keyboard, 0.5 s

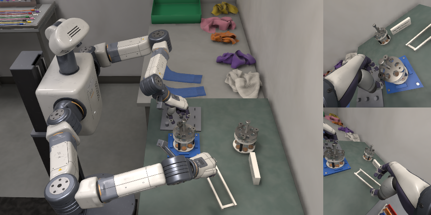R 93 887 704, 1 95 31, 84 -18 51, 38, tips 14 20 125, 24 73 125, 6 73 125, -10 40 66, -22 39 60. L 37 949 1024, 1 100 0, -99 1 -16, 22, tips 15 -21 124, 15 -73 125, 6 -43 74, -10 -41 66, -21 -39 59. Camera 1069, -3 65 76, 100 4 0

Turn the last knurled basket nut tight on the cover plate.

L> r1 z25 thumb 0 18 2 index 2 -19 2 middle -1 -16 34
